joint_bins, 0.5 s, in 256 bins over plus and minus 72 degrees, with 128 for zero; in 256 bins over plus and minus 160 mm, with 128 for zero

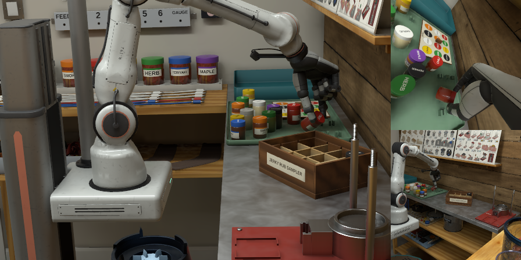R joints -12 5 109 18 38 -76, 620 178 64, 19 -15 -97, 59 81 -1, 21, tips 21 35 177, 22 94 179, 9 62 96, -14 59 86, -30 57 78. Torso joints 368. Base. Camera 410 -1591 509, -8 96 -26, 100 7 -4

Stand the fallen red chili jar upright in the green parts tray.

125 124 130 124 129 133 12 128 128 128 128 128 128 128 128 129 128 128 129 128 128 128 128 128 128 128
